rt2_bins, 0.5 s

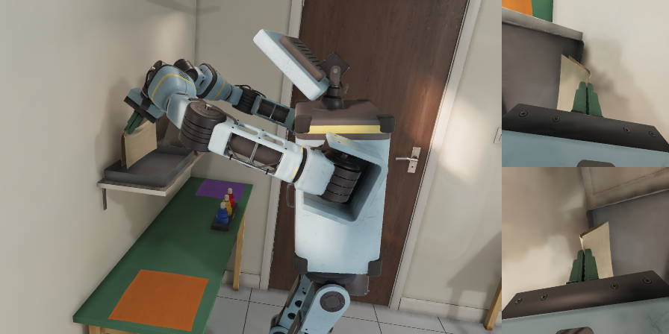R 611 -170 516, 55 -2 -84, -84 1 -55, 2. L 617 16 515, 54 -1 -84, 84 -1 54, 2. Base. Camera 128 1070 804, 9 -94 -33, -99 -12 9

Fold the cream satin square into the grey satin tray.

0 128 128 128 128 128 128 255 128 128 128 128 128 128 252 128 128 128
